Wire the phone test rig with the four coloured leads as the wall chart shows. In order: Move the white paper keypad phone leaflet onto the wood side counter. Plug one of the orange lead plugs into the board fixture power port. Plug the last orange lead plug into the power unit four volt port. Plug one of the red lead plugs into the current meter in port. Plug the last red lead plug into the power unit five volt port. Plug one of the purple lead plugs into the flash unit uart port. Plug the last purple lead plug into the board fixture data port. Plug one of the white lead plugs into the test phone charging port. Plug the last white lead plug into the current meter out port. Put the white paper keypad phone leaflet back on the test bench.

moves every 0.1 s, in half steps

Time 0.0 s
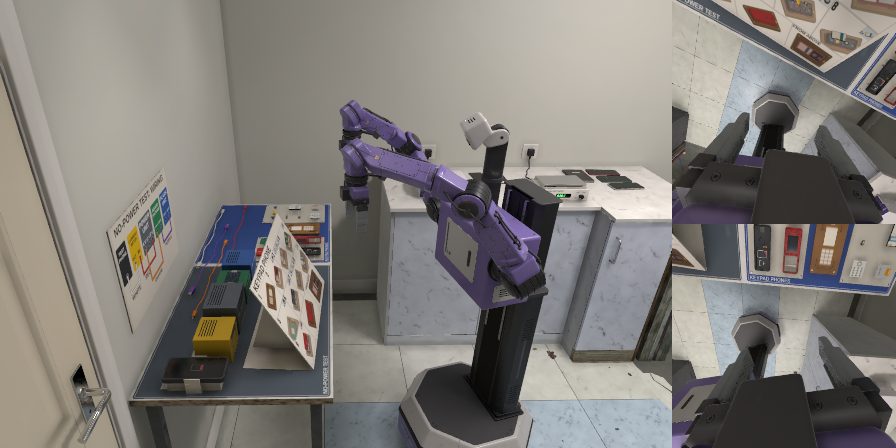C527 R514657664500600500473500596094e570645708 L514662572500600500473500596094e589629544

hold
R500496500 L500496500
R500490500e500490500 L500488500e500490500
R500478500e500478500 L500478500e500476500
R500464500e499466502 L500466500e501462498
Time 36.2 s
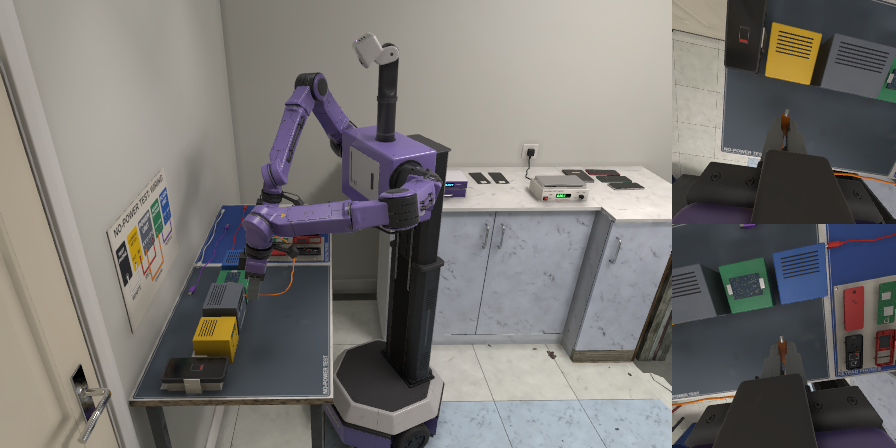C527 R443685595483599500498500600010e479578654 L444685514483598500498500600010e537620511

R500548445e466548458 L498548554
R498556432e454562456 L497558564
R498564425e453572454 L494564572
R498566425e454580456 L494566572500502500500
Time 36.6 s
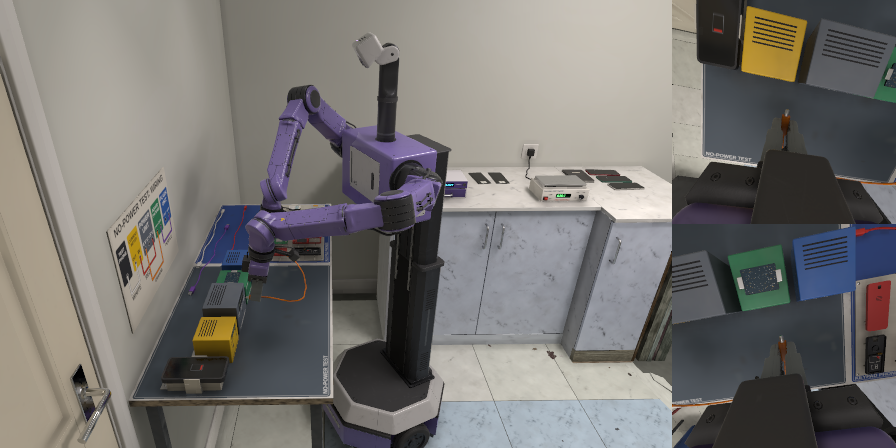C527 R443693586483599501498499600010e472588646 L444694523483599500498500600010e533622512

R500572434e457584460 L496572566
R500578445e459588467 L498578554
R500588464e460586475 L498586535
R498592480e461584484 L498590518
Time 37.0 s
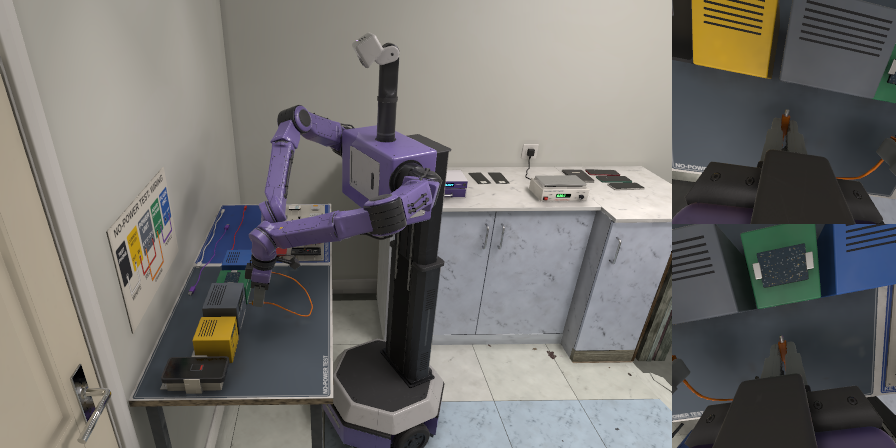C527 R443708574483599501498499600010e464604639 L443709535483599500499500600010e528626514

R496588492497500501500e465576492 L495586507
R491574497e469568498 L492574504
R481548500e470554507 L481548500
R472524501 L473524499
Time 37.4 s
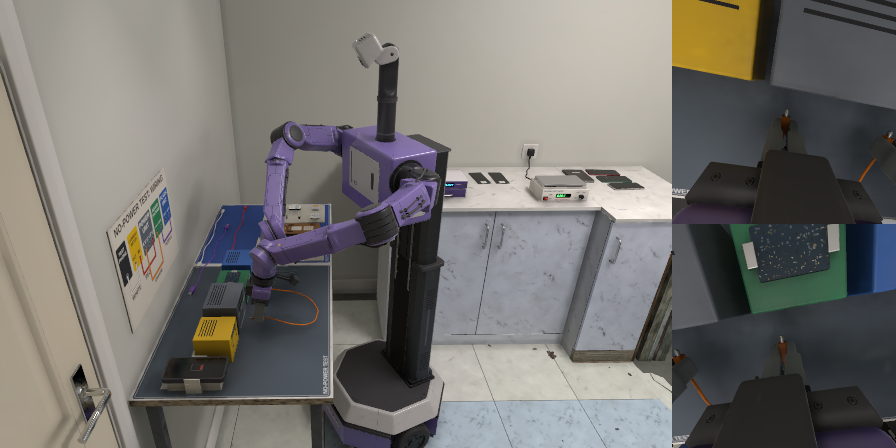C527 R441721573483599500498500600010e458616639 L442722535483599500499500600010e524633516

R468506501 L470506500
R472502501 L474500502
L485498501
R496500501
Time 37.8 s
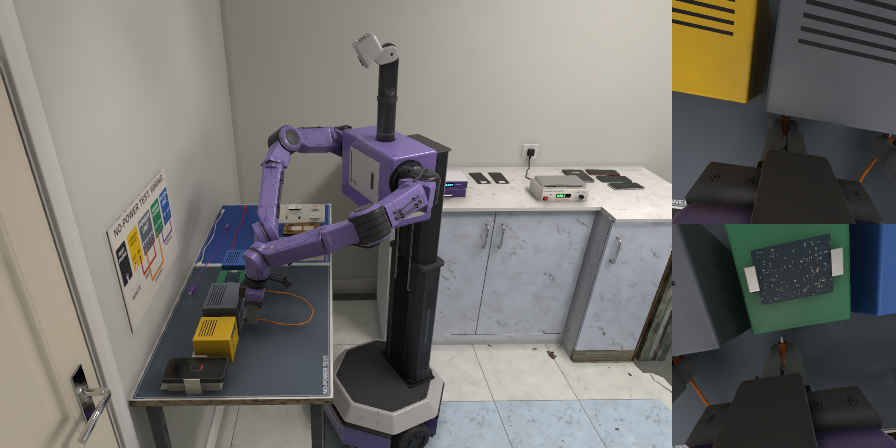C527 R436723573483599500498500600010e456619640 L436723535483599500499500600010e520634518

hold
R500498500
hold
L498500499
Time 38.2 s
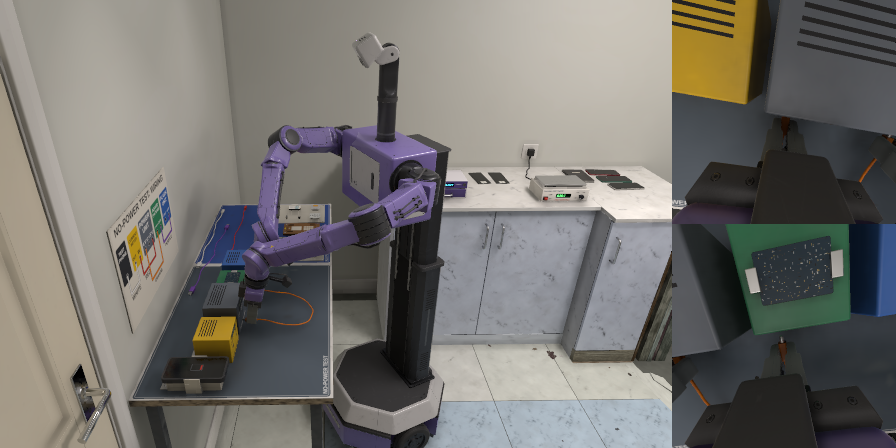C527 R436723573483598500498500600010e456619640 L436723535483598500499500600010e520634518

R494500500 L492500499
R487498500 L488500498
R481498500 L484500499
R481500500 L481500500
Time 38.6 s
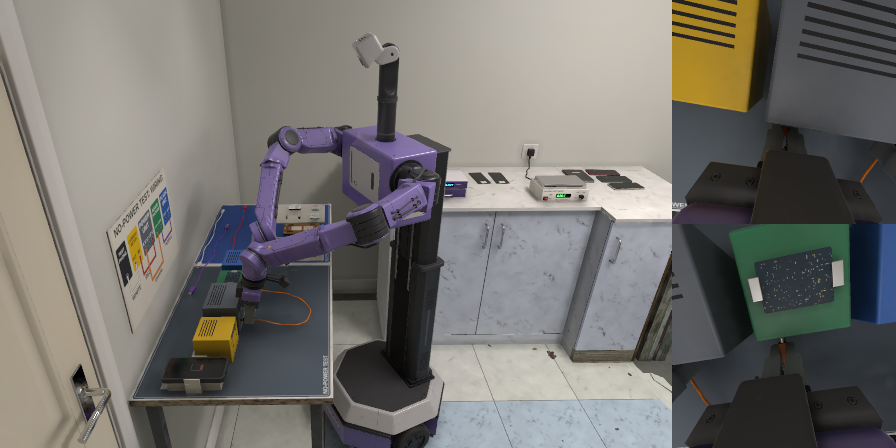C527 R434723573483598500498500600010e456620640 L434723535483599500499500600010e519634519

R481500500 L480498502
R479502499 L477502498
R475500498 L473502499
R473500497 L471502498
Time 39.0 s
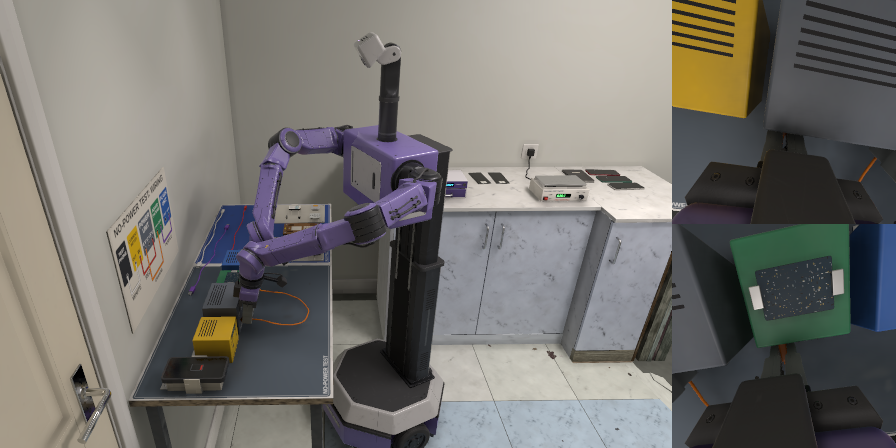C527 R432723573484599500498500600010e455622640 L432723535484599500499500600010e516635521

R473500497 L473502499
L479502499
R477500498
L479502499
hold
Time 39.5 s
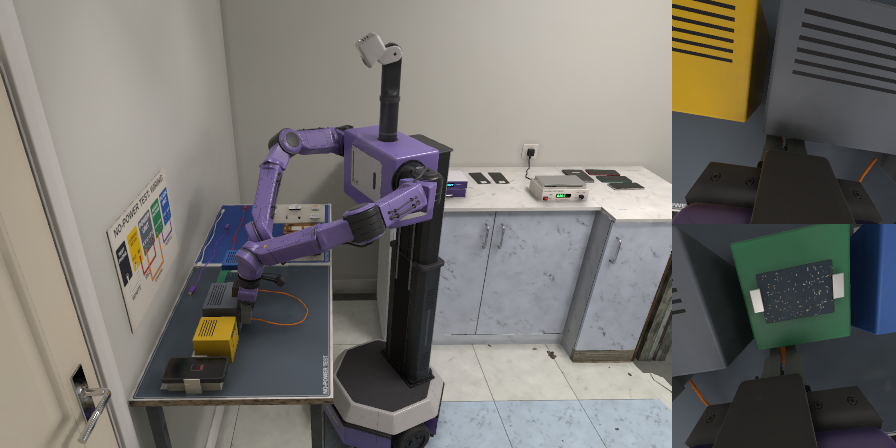C527 R432723573484599500498500600010e455622641 L432723535484599500499500600010e515636522

R479500499
R484500499 L483502500
R490500499 L489502500
R496500501 L494502500
R501500498 L498500499e510500489
